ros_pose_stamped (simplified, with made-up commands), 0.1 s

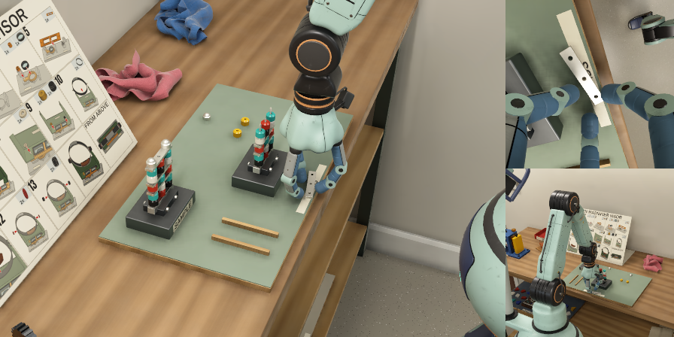R 336 21 33, -1 0 -100, -66 75 0, 25, tips 0 -20 146, 18 10 146, -18 11 146. Base. Camera 112 955 815, 25 -74 -62, -94 -35 4
pose: {position: {x: 0.3357, y: 0.0207, z: 0.0328}, orientation: {x: 0.353, y: -0.936, z: 0.000, w: 0.006}}
gripper: {position: 0.0254}
thumb: {thumb_x: 0.0000, thumb_y: -0.0201, thumb_z: 0.1465}
index: {index_x: 0.0180, index_y: 0.0104, index_z: 0.1461}
middle: {middle_x: -0.0184, middle_y: 0.0107, middle_z: 0.1461}
base: {forward: 0.0000, left: 0.0000, turn_left: 0.000}

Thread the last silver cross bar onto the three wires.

pose: {position: {x: 0.3357, y: 0.0207, z: 0.0608}, orientation: {x: 0.332, y: -0.943, z: -0.001, w: 0.006}}
gripper: {position: 0.0253}
thumb: {thumb_x: 0.0000, thumb_y: -0.0202, thumb_z: 0.1464}
index: {index_x: 0.0181, index_y: 0.0105, index_z: 0.1462}
middle: {middle_x: -0.0182, middle_y: 0.0108, middle_z: 0.1461}
base: {forward: -0.0001, left: 0.0000, turn_left: 0.000}
